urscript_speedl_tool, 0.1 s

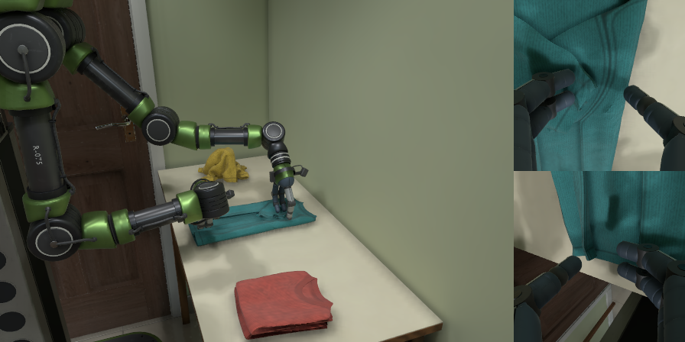R -177 585 1035, -19 81 55, 26 58 -77, 34, tips 0 -26 146, 12 25 147, -12 25 147. L 75 609 1091, 4 99 -13, 32 -14 -94, 48, tips 0 33 146, 12 -32 147, -12 -32 146. Base. Camera 649, -1 40 92, 100 2 0

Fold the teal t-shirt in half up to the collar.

speedl(in_tool([0.011, 0.039, -0.069, -0.19, -0.01, 0.00]), a=5) # right
rq_move(183) # right
set_thumb([0.000, -0.014, 0.001]) # right
set_index([0.000, 0.000, 0.000]) # right
set_middle([0.000, 0.009, 0.000]) # right
speedl(in_tool([0.006, 0.058, 0.002, -0.10, 0.05, 0.00]), a=5) # left
rq_move(155) # left
set_thumb([0.000, 0.009, 0.000]) # left
set_index([0.000, 0.000, 0.000]) # left
set_middle([0.000, 0.000, 0.000]) # left
set_base([0.000, 0.000, 0.00])
